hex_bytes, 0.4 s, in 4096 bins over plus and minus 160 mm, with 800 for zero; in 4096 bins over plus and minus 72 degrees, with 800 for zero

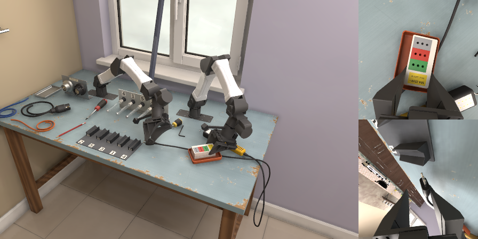R -110 803 1102, 4 60 -80, 43 71 55, 50. L 161 818 1065, -36 93 -8, -25 -1 97, 50. Camera 853, 2 53 85, 100 -3 0

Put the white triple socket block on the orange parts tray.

8116D64AF8047F680153D800800800800800800784
